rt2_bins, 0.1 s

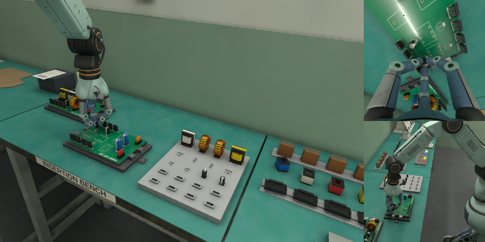R 464 191 41, 0 -1 -100, -50 86 0, 8, tips 0 -11 146, 11 6 146, -10 6 146. Base. Camera -18 -348 432, 79 38 -48, 47 -88 6

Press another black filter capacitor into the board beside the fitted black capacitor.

0 128 128 127 128 128 128 255 128 128 128 128 128 128 128 128 128 128 128 128
